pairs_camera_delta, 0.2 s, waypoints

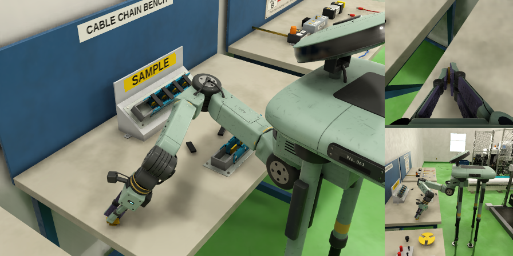R -223 247 1239, -57 65 51, 11 -55 83, 4. Base. Camera 930, 0 -83 -56

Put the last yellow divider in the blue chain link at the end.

position x=+2 y=-22 z=-11 rotation rx=+0.0 ry=+0.8 rz=+0.6 grip=-4 | base forward=+0 left=+0 turn_left=+0.0
